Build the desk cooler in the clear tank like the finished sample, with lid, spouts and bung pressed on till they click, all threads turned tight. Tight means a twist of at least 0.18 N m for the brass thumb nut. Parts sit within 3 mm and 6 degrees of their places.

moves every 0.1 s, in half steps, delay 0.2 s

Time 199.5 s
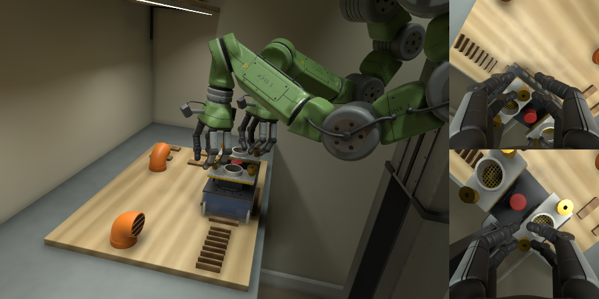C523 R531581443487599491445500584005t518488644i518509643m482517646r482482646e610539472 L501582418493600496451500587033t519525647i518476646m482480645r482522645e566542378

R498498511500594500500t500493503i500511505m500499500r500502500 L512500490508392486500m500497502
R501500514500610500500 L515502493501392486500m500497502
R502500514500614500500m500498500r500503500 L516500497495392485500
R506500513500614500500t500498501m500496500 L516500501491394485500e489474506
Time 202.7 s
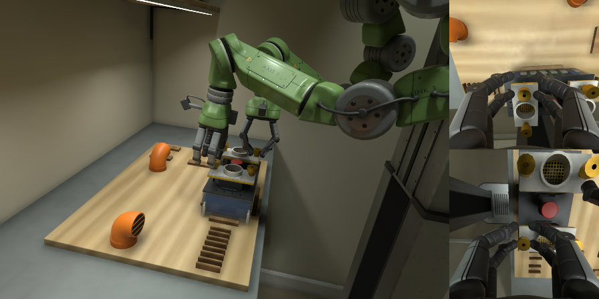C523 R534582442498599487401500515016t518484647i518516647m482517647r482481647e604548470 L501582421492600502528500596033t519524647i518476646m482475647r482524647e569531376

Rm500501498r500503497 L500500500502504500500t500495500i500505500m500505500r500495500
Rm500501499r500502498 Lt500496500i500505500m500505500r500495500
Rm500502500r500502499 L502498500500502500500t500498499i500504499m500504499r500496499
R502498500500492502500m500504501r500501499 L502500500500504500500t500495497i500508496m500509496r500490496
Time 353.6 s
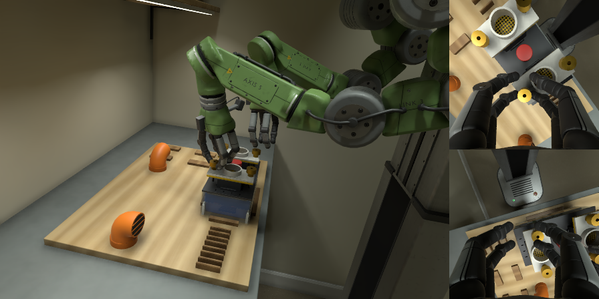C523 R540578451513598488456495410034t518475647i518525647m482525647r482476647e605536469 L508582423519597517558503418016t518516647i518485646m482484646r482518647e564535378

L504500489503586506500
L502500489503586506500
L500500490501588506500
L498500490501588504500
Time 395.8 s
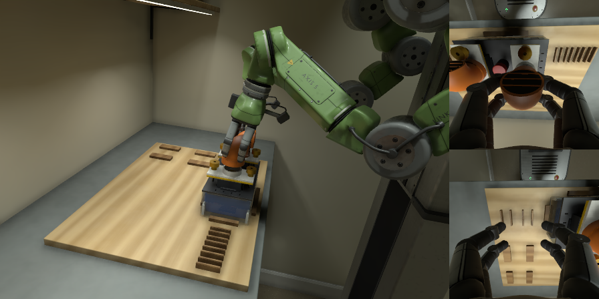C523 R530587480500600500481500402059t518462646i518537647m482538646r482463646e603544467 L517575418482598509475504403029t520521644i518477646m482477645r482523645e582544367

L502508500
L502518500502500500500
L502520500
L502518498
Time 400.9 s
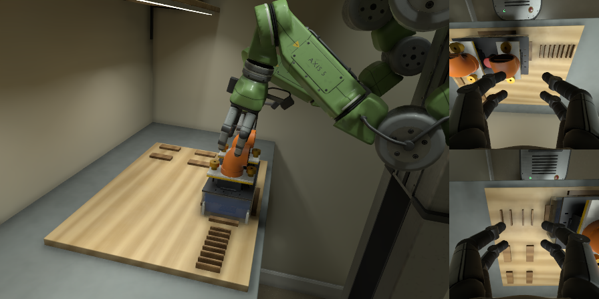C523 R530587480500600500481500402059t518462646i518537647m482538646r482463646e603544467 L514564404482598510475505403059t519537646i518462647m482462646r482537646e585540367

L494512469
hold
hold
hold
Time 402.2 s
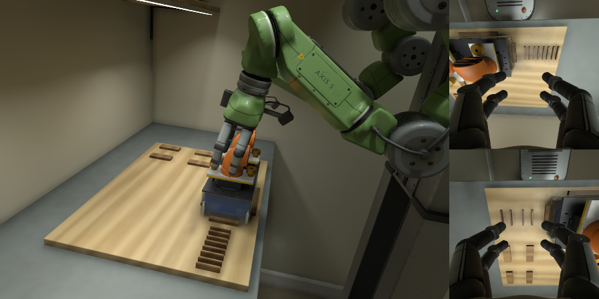C523 R530587480500600500481500402059t518462646i518537647m482538646r482463646e603544467 L512567392482598509475505403059t519537646i518462647m482462646r482537646e588542368

done
